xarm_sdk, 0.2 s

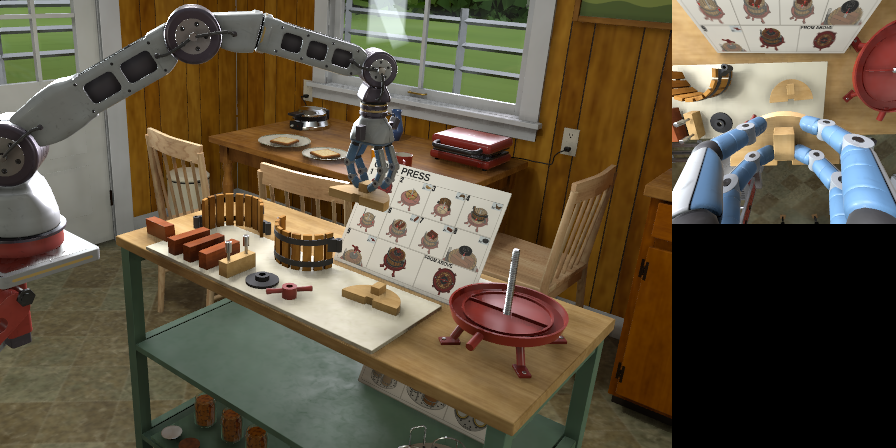R 797 -461 308, 1 0 -100, 0 -100 0, 36, tips 18 -26 147, 18 26 146, -18 17 146, -18 -17 146. Base. Camera -370 -1313 759, 73 59 -36, 64 -77 4
arm.set_servo_cartesian([797.3, -461.0, 308.4, 179.8, -0.5, 0.3])
arm.set_gripper_position(241)
arm.move_thumb(18.4, -26.0, 146.7)
arm.move_index(18.4, 25.7, 146.4)
arm.move_middle(-18.4, 17.4, 145.7)
arm.move_ring(-18.4, -17.2, 145.9)
base.move(0.0, 0.0, 0.0)

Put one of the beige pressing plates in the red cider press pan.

arm.set_servo_cartesian([797.2, -461.6, 308.6, 179.9, -0.5, 0.3])
arm.set_gripper_position(242)
arm.move_thumb(18.4, -26.4, 147.1)
arm.move_index(18.4, 25.8, 146.3)
arm.move_middle(-18.4, 1.8, 139.1)
arm.move_ring(-18.4, -1.2, 139.2)
base.move(0.0, -35.8, 0.0)
